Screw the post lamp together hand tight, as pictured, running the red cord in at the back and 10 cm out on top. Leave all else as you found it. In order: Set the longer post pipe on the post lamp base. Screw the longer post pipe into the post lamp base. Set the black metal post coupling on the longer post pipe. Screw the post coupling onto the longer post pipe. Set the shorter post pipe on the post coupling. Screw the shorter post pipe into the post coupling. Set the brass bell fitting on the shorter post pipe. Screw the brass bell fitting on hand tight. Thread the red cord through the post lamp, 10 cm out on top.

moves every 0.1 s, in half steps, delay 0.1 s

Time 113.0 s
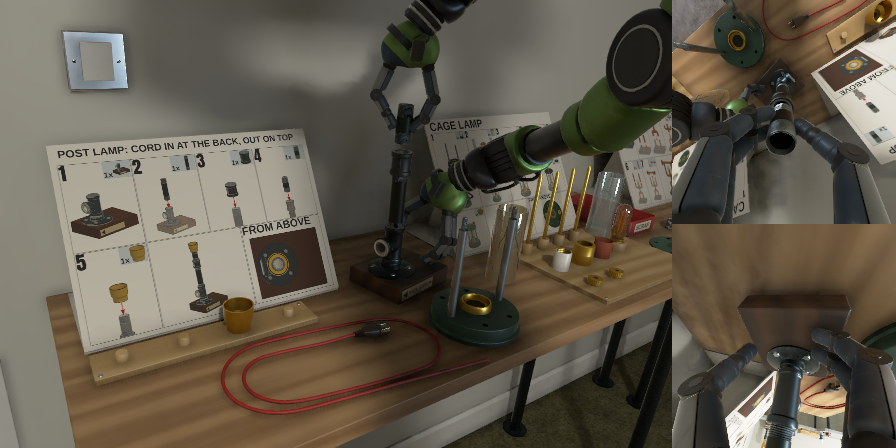C522 R543599474458590490567523430060t500461645i512538646m488538647e594507396 L531538462500600500400500508018t500518645i512482646m488483646e526475378

Lt500491497m500507498
hold
hold
hold
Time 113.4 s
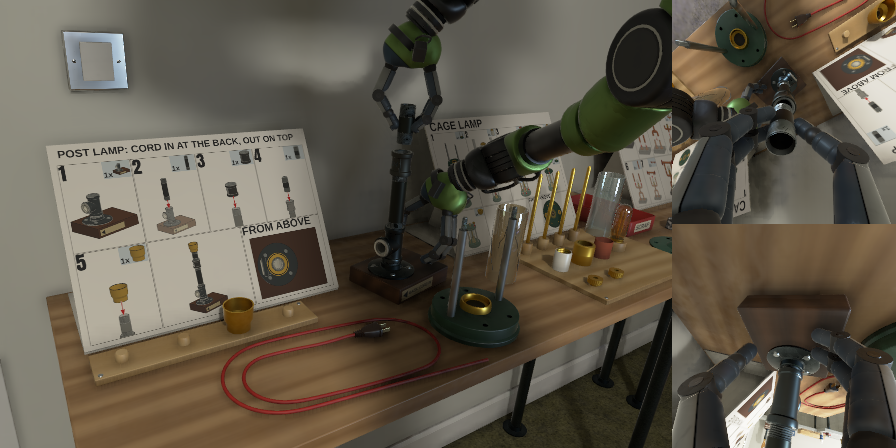C522 R543599474458590490568523430060t500461645i512538646m488538647e594507396 L531539462500600500400500507017t500517645i512483646m488483646e526474378

hold
L498500498
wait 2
L497506497502500498500
L497514497503500495500
L497518497
L498518498
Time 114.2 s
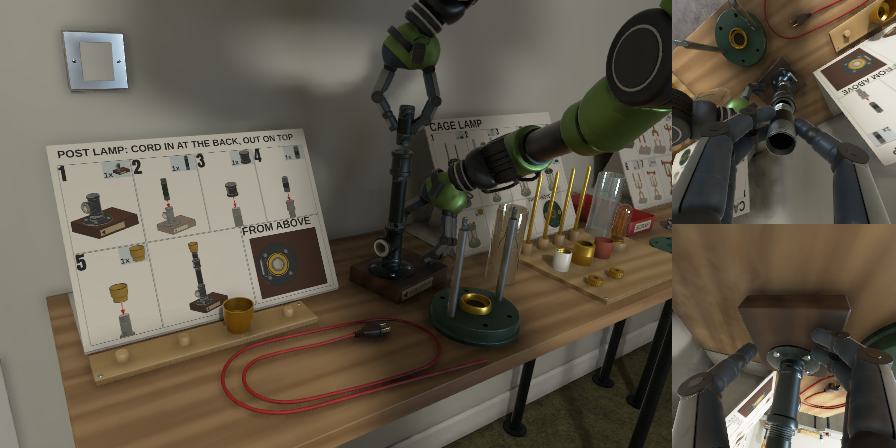C522 R543599474458590490568523430060t500461645i512538646m488538647e594507396 L531539462501600500400501507017t500517645i512483646m488483646e526475377

L498516498
L500512498500502500500
L500508500500514500500
L500504500500534500500
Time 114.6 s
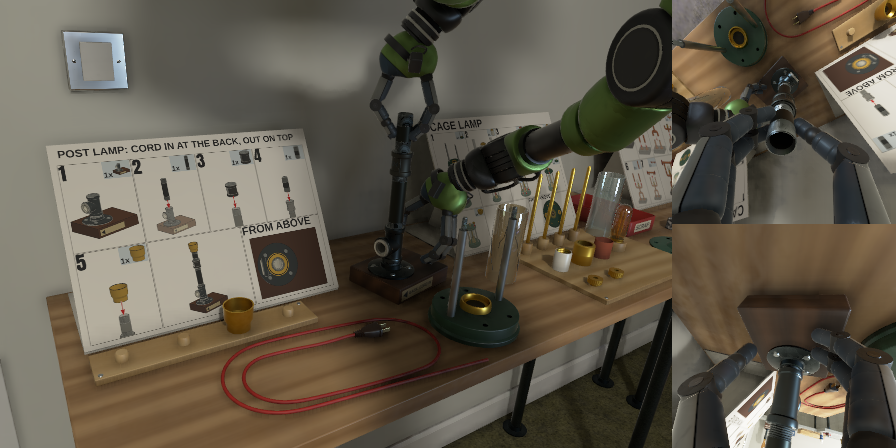C522 R543599474458590490568523430060t500461645i512538646m488538647e594507396 L531542462502600501400502508017t500517645i512483646m488483646e525476377

L500502498500564500500
L500502498500592500500
L500502498500610500500
L500502498500620500500
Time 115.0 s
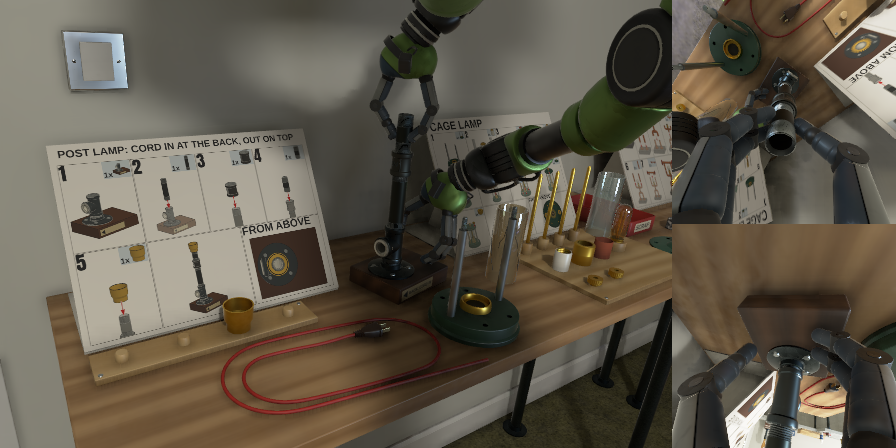C522 R543599474458590490568523430060t500461645i512538646m488538647e594507396 L531543462503600500406503534017t500517645i512483646m488483646e524482373

L500502498500624500500
L500502498500624500500
L500502498502624500500
L500500498502618500500
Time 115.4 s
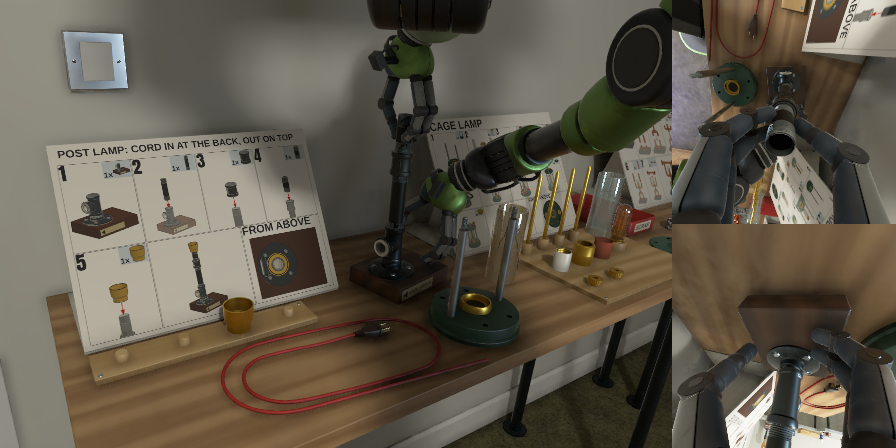C522 R543599474458590490567523430060t500461645i512538646m488538647e594507396 L531543462503600497446504584017t500518645i512483646m488484646e520491365

L500492498502588500500
L498482498502552500500
L498482498
Li500506499
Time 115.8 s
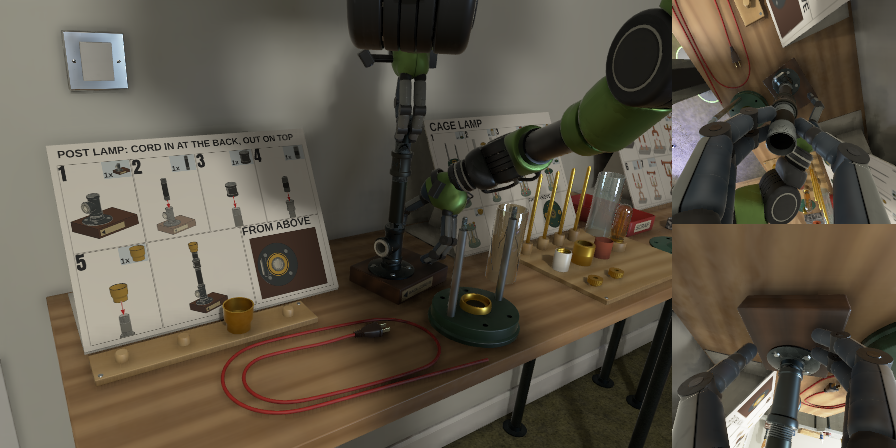C522 R543599474458590490567523430060t500461645i512538646m488538647e594507396 L531542462501600497494503600017t500518645i512483646m488484646e517494362

Lt500491497i500505499m500506498
Li500504499m500505498
Lt500492497i500503499
Lt500493497i500502499m500504498
